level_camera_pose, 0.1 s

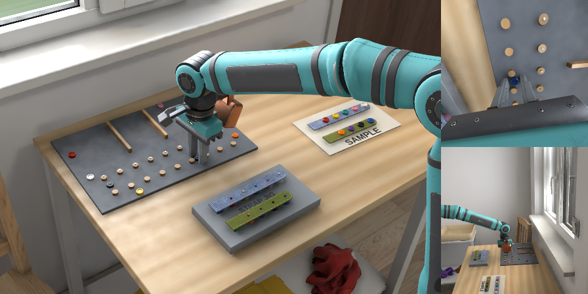R -13 901 1049, 0 100 0, -67 0 74, 25. Base. Camera 923, 3 64 77, 100 -4 0
R497725512500600500433500574025 B500500500

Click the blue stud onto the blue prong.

R497725512500600500433500574000
